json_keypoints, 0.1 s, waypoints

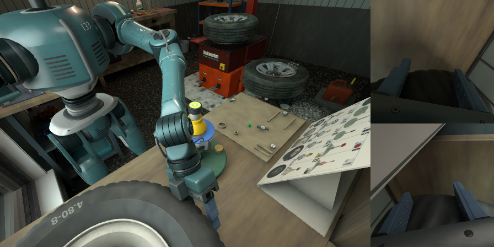R 576 -539 106, 44 18 -88, -90 16 -41, 62. L 638 -121 112, 45 -24 -86, 86 -14 49, 64. Base. Camera 713 -259 526, -45 60 -66, 83 56 -6
{"right": {"points": [523.3, -561.1, 211.5, 612.6, -545.6, 122.7, 538.6, -532.6, 88.8]}, "left": {"points": [583.8, -92.0, 215.3, 674.2, -126.7, 132.8, 602.1, -115.2, 91.6]}, "base": [0.0, 0.0, 0.000]}

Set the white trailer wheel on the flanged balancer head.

{"right": {"points": [522.6, -530.2, 306.6, 614.1, -508.9, 221.3, 540.8, -497.3, 185.4]}, "left": {"points": [573.2, -87.6, 312.0, 662.5, -124.6, 229.9, 591.1, -116.1, 189.7]}, "base": [-0.3, -0.1, 0.000]}
